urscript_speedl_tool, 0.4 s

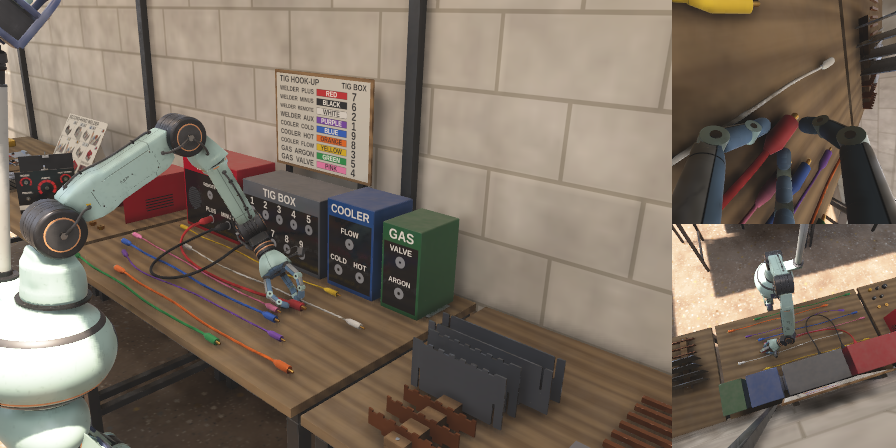R -109 755 1544, 52 66 -55, -23 -51 -83, 38, tips 0 -26 146, 24 14 146, -24 14 147. Base. Camera 782, 0 33 94, 100 -1 0

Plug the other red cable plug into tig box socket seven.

speedl(in_tool([-0.001, -0.002, 0.005, 0.00, 0.00, 0.00]), a=5)
rq_move(206)
set_thumb([0.000, 0.014, -0.003])
set_index([-0.011, -0.004, -0.002])
set_middle([0.010, -0.008, -0.001])
set_base([0.000, 0.000, 0.000])
